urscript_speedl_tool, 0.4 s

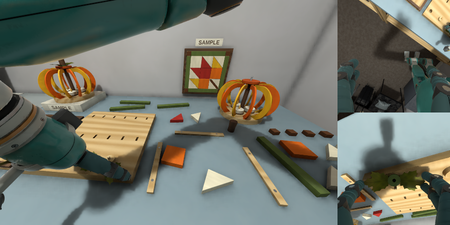R -148 212 156, 12 91 39, -94 -2 34, 107, tips 0 -65 146, 12 60 147, -12 59 147. L -417 -81 -76, 0 100 0, 90 0 43, 126, tips 0 75 145, 12 -74 147, -12 -74 147. Base. Head -25 29. Camera 236, 0 48 88, 100 0 0

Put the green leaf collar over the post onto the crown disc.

speedl(in_tool([-0.004, 0.000, -0.018, 0.00, 0.00, 0.00]), a=5) # right
rq_move(56) # right
set_thumb([0.000, 0.000, 0.000]) # right
set_index([0.000, 0.000, 0.000]) # right
set_middle([0.000, 0.000, 0.000]) # right
speedl(in_tool([0.000, 0.000, 0.000, 0.00, 0.00, 0.00]), a=5) # left
rq_move(0) # left
set_thumb([0.000, 0.000, 0.000]) # left
set_index([0.000, 0.000, 0.000]) # left
set_middle([0.000, 0.000, 0.000]) # left
set_base([0.000, 0.000, 0.000])
set_head([0.00, 0.00])
